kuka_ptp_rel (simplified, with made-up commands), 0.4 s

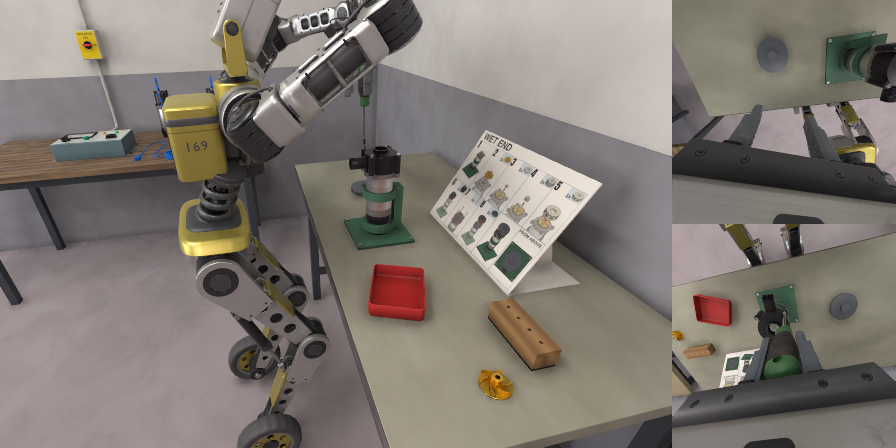R joints 128 16 -90 91 -53 99 -96, 353 -9 407, 0 0 -100, 9 100 0, 33. L joints 130 48 -104 104 120 -99 28, 392 209 368, 0 0 -100, -45 -89 0, 58. Torso joints 370. Base. Camera -27 -910 565, 27 83 -49, 95 -32 -2

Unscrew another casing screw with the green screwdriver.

R: PTP_REL {A1 6.66, A2 -0.96, A3 -8.56, A4 -0.82, A5 6.28, A6 -5.00, A7 44.47}
R: GRIP(22.7)
L: PTP_REL {A1 0.00, A2 -0.08, A3 0.01, A4 -0.09, A5 0.02, A6 -0.03, A7 -0.01}
